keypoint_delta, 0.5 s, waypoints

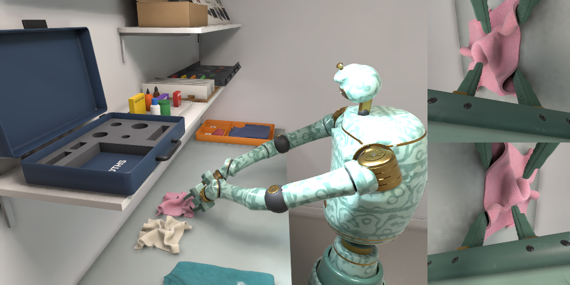R -77 769 1211, -76 64 -14, -63 -77 -11, 43. L -107 765 1133, -60 65 47, 53 76 -38, 53. Base. Camera 1606, 0 38 92, 100 0 0

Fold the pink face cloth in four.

R491496499 L493494506491491502503506494 B500500500
